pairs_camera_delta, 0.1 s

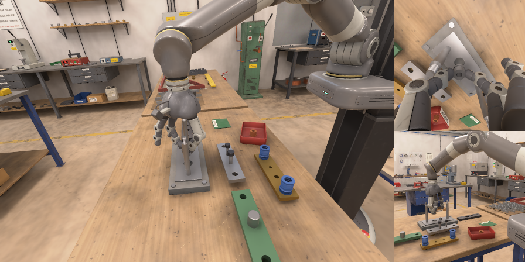R -36 41 561, 7 87 49, -81 -24 54, 19, tips 0 -22 175, 30 94 176, 0 20 178, -30 94 176. Camera 1261, -7 -87 -48

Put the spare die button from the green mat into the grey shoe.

position x=+3 y=+27 z=+16 rotation rx=-0.3 ry=-0.1 rz=+0.5 grip=-15 thumb thumb_x=+0 thumb_y=+8 thumb_z=-3 index index_x=+0 index_y=+0 index_z=+0 middle middle_x=+0 middle_y=-13 middle_z=-5 ring ring_x=+0 ring_y=+0 ring_z=+0
